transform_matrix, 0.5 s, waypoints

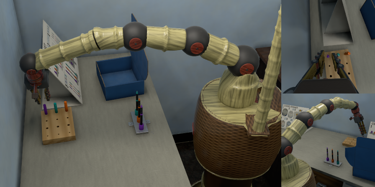R 883 -7 126, 7 -40 -92, -98 -19 0, 27. Base. Camera 367 1310 1193, 5 -79 -61, -100 -6 0
matrix: 0.177 -0.981 0.073 0.883 -0.898 -0.192 -0.395 -0.007 0.402 0.005 -0.916 0.126; gripper: 0.027
base: 0.000 0.000 0.000

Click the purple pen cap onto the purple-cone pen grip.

matrix: 0.193 -0.978 0.078 0.883 -0.890 -0.208 -0.406 -0.007 0.413 0.008 -0.910 0.072
